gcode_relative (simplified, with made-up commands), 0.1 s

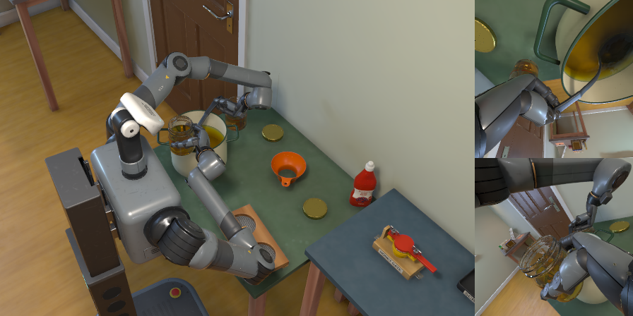R 304 284 246, -51 80 -32, 85 52 -5, 84, tips 12 -1 124, 28 99 125, 6 100 125, -17 99 121. L 520 433 185, -55 84 -4, -24 -11 96, 1, tips 16 -37 124, 24 -54 124, 6 -55 124, -13 -55 118. Base. Camera -177 -966 1644, 32 57 -75, 88 -48 1

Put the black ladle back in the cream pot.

T1 G91 G1 X0.0 Y0.0 Z0.0 A0.0 B0.0 C0.0 S68.8
T2 G91 G1 X0.0 Y0.0 Z0.0 A0.0 B0.0 C0.0 S0.0
T2 M100 (thumb) -2.0 11.2 4.0
T2 M100 (index) 0.5 -7.6 3.0
T2 M100 (middle) 0.0 -2.0 0.5
T2 M100 (ring) 0.0 -2.1 0.6
